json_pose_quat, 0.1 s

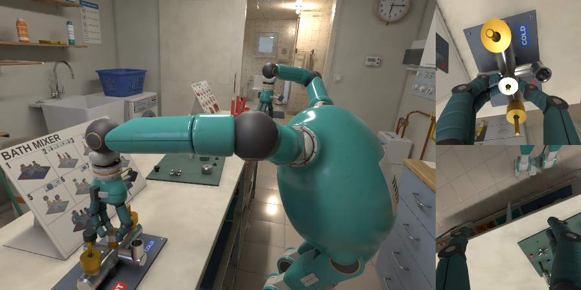R 345 -239 201, 0 -1 -100, 4 100 -1, 126, tips 0 -75 146, 12 74 147, -12 74 147. L 325 660 97, 2 1 -100, -100 -7 -2, 27, tips 0 23 145, 12 -21 147, -12 -20 147. Base. Camera -151 974 501, 50 -80 -33, -84 -54 5
{"right": {"position": [0.345, -0.239, 0.201], "rotation": [0.001, 0.018, 1.000, -0.006], "gripper": 0.126, "thumb": [0.000, -0.075, 0.146], "index": [0.012, 0.074, 0.147], "middle": [-0.012, 0.074, 0.147]}, "left": {"position": [0.325, 0.660, 0.097], "rotation": [0.010, -0.730, 0.683, -0.007], "gripper": 0.027, "thumb": [0.000, 0.023, 0.145], "index": [0.012, -0.021, 0.147], "middle": [-0.012, -0.020, 0.147]}, "base": [0.000, 0.000, 0.000]}

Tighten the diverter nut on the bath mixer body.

{"left": {"position": [0.325, 0.659, 0.097], "rotation": [0.010, -0.727, 0.686, -0.007], "gripper": 0.021, "thumb": [0.000, 0.024, 0.145], "index": [0.012, -0.016, 0.147], "middle": [-0.012, -0.014, 0.147]}}
